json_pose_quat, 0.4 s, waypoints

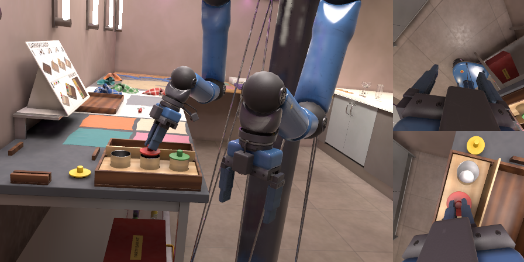R 370 -160 964, 39 -12 -91, -29 -96 0, 16. L 496 269 984, 0 0 -100, 0 -100 0, 94. Base. Camera 1032 581 1286, -73 -63 -26, -67 74 10
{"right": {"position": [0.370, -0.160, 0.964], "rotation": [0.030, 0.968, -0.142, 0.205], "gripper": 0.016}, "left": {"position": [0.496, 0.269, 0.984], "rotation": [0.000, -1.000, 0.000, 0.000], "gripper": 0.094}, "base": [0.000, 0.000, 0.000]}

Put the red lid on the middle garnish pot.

{"right": {"position": [0.370, -0.160, 0.959], "rotation": [0.032, 0.968, -0.144, 0.205], "gripper": 0.011}}
